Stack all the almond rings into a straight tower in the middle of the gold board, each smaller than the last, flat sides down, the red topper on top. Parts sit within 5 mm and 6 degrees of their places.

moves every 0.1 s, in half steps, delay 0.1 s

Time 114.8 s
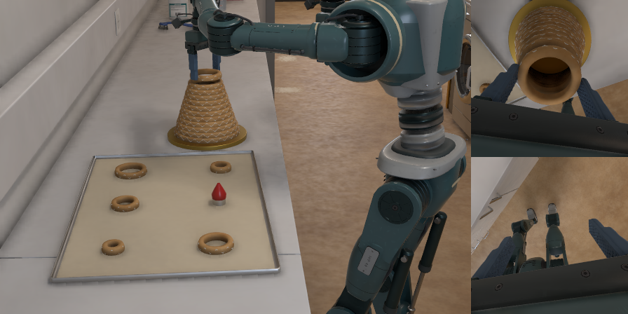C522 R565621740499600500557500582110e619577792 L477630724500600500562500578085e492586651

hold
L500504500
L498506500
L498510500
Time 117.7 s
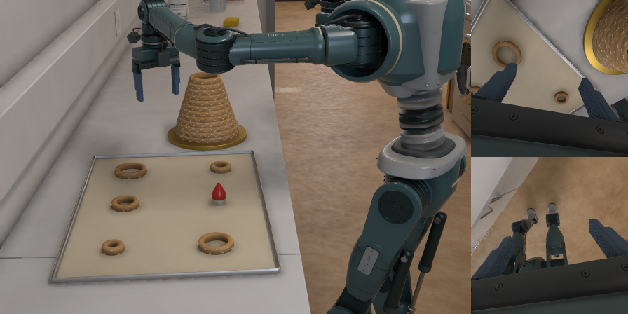C522 R565621740499600500557500582110e619577792 L445634676500600500585500553093e487588614

L450556427500518500500
L454566431498518500500
L460574439500516500500
L467582449500516500500
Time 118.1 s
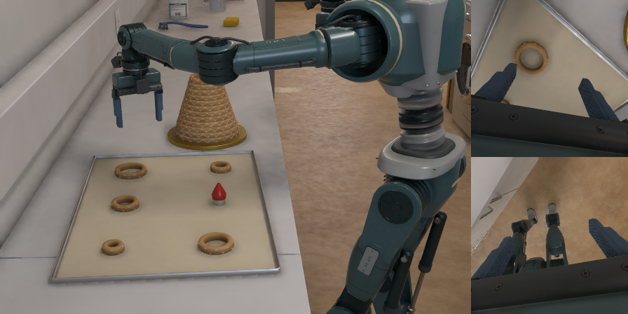C522 R565621740499600500557500582110e619577792 L434648661501600500591499542093e488593608

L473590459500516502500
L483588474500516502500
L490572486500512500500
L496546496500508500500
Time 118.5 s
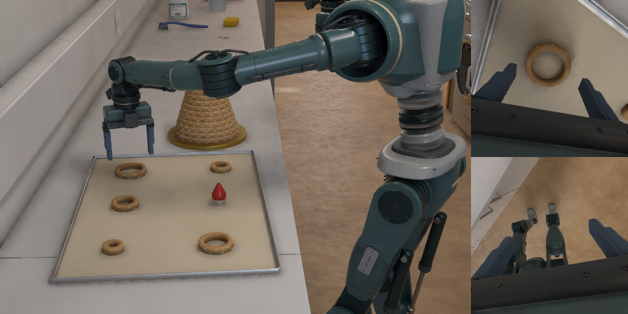C522 R565621740499600500557500582110e619577792 L430666655500600500595500532093e489599609

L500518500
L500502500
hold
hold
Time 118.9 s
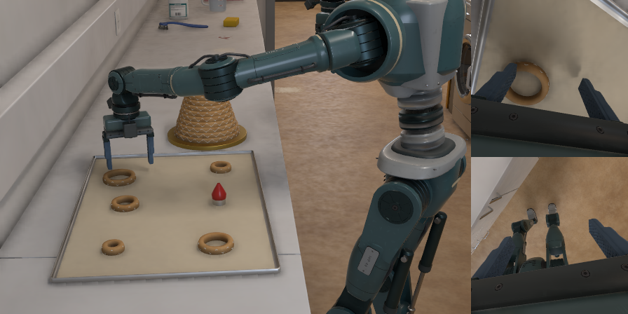C522 R565621740499600500557500582110e619577792 L430668654500600500595500530093e489600609

hold
L492494488500486500500
L485490474500472500500
L481488466500464500500
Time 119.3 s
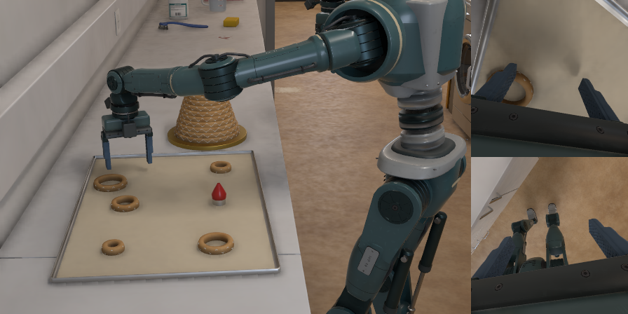C522 R565621740499600500557500582110e619577792 L429667652500600500592500539093e489600609

L481490464500464500500
L481492464500464500500
L481498466500464500500
L483508470500464500500
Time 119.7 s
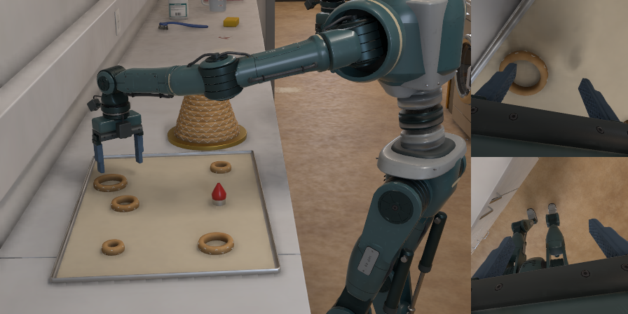C522 R565621740499600500557500582110e619577792 L424666644500600500578500563093e489599608

L487518478500468500500
L492514488500480500500
hold
hold
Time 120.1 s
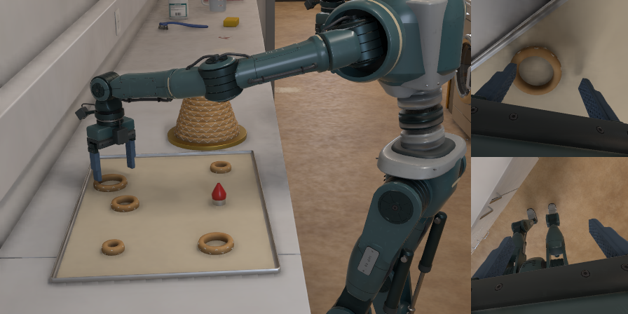C522 R565621740499600500557500582110e619577792 L422668641500600500567500574093e489600609

hold
L500480498500488500500
L500460498500474500500
L496450492500466500500
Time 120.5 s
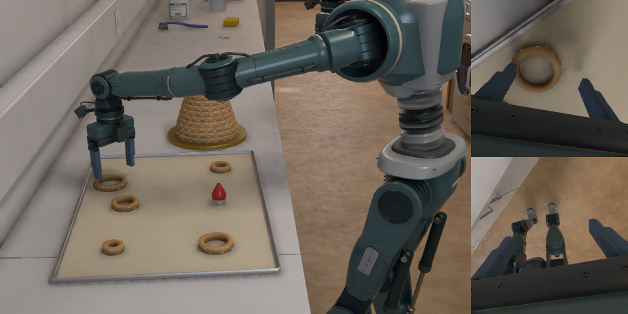C522 R565621740499600500557500582110e619577792 L422664641500600500560500580093e489598607

L494460488500464500500
L490494484500462500500
L490530482498462500500
L492548486498464500500
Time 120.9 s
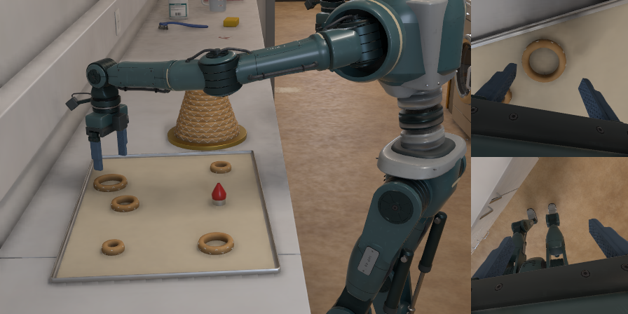C522 R566621740499600500557500582110e619577792 L421662637500600500535500593093e489598607

L496546492500470500500
L498528496500482500500
hold
L500500500
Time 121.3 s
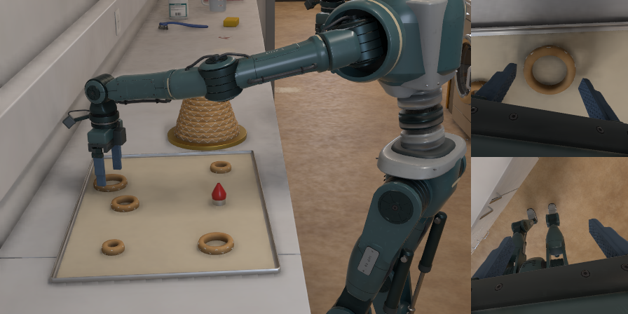C522 R565621740499600500557500582110e619577792 L420668636500600500521500598093e489600609

hold
hold
L500504500
L500510500
L500512500
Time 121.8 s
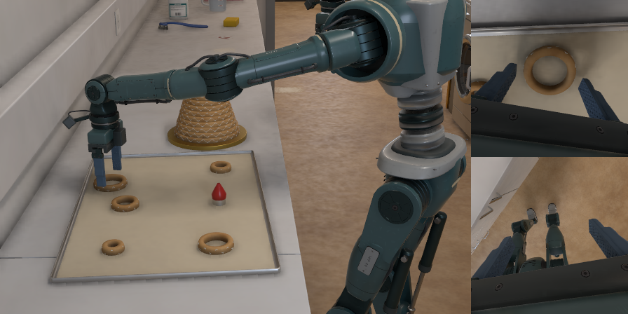C522 R565621740499600500557500582110e619577792 L420669636500600500522500598093e489601609

L500512500
L500512500
L500510502
L500510500
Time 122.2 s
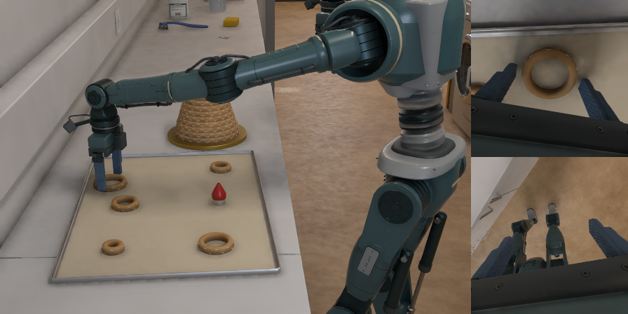C522 R565621740499600500557500582110e619577792 L420672636500600500522500598093e489602611

L500510500
hold
L500502500
hold
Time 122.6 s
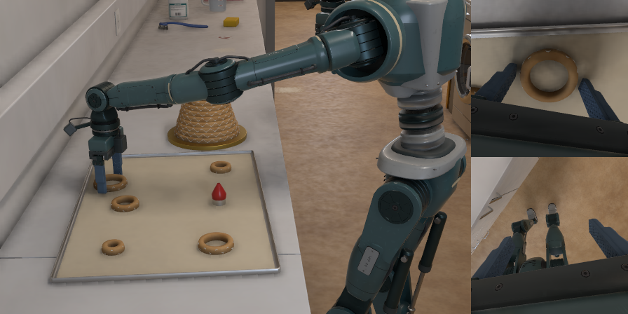C522 R565621740499600500557500582110e619577792 L420673636500600500522500598093e489602611

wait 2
L500500500500500500497
hold
L500500500500500500497
hold
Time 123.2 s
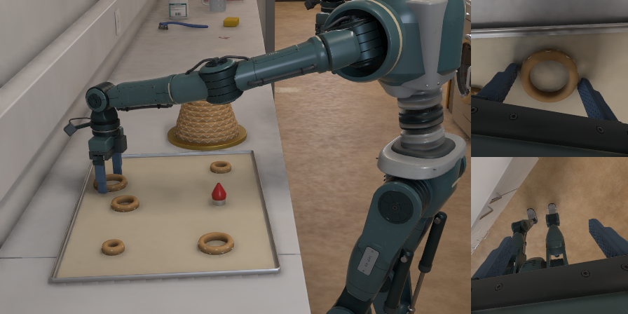C522 R565621740499600500557500582110e619577792 L420673636500600500522500598087e489602611

L500500500500500500497
hold
L500500500500500500497
hold
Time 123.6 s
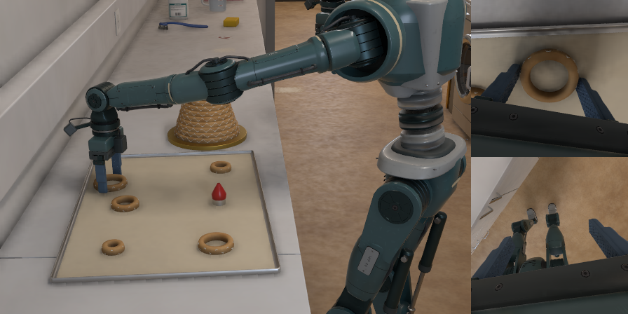C522 R565621740499600500557500582110e619577792 L420673636500600500522500598081e489602611

L500500500500500500497
hold
L500500500500500500497
hold
L500496500500500500497
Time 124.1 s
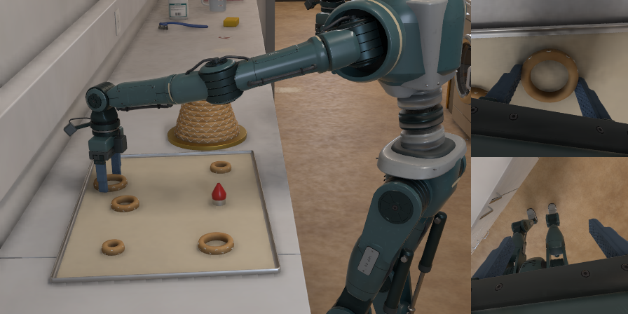C522 R565621740499600500557500582110e619577792 L420673636500600500522500598077e489602611

L500482500
L502464502500500500497
L508446512
L517432528500502500500
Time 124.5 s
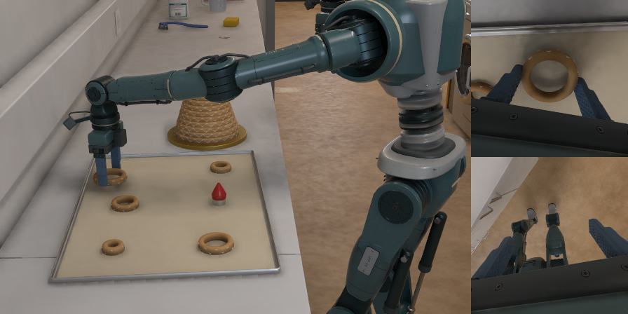C522 R565621740499600500557500582110e619577792 L421666637500600500522500598076e489599608

L529428547500504500497
L540428563500506500500
L548432573500506500500
L550438577500506500500
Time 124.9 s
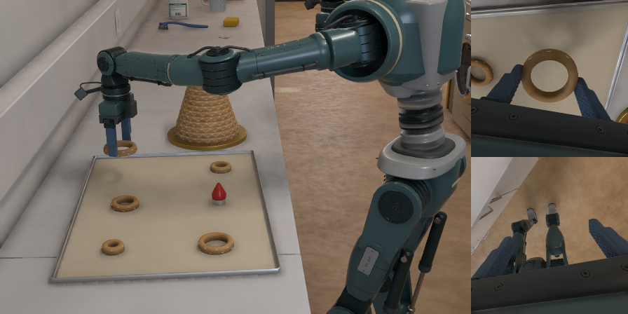C522 R565621740499600500557500582110e619577792 L429651650500600500525501597075e489594604

L550444579
L550448581502504498500
L552452581502506498500
L554452583500506500500e493476534
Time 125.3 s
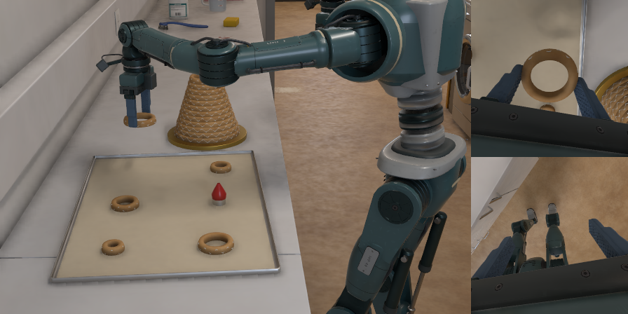C522 R565621740499600500557500582110e619577792 L440640667500600500529500596075e488591609

L554456583500506500500e493480542
L554458587500506500500e495486550
L554460585500504500500e495486558
L554462585500504500500e496480560
